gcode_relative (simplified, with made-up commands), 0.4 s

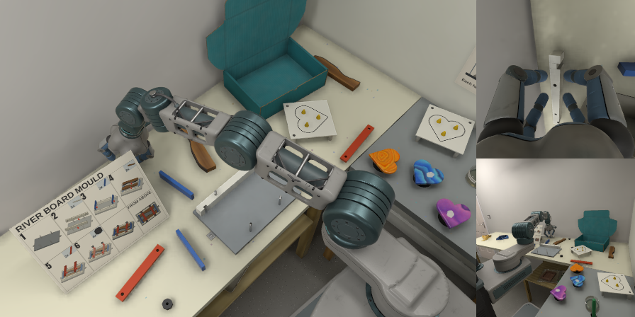R 800 272 46, 27 20 -94, -80 60 -11, 49, tips 0 -34 158, 34 0 157, 0 34 158, -34 0 157. Base. Camera 67 435 1049, 44 -34 -83, -62 -78 -1

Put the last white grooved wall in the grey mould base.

G91 G1 X1.4 Y2.6 Z-12.1 A0.0 B0.0 C0.0 S15.9
M100 (thumb) 0.0 13.5 -5.6
M100 (index) -19.8 0.0 -8.7
M100 (middle) 0.0 -20.1 -8.8
M100 (ring) 19.5 0.0 -7.9
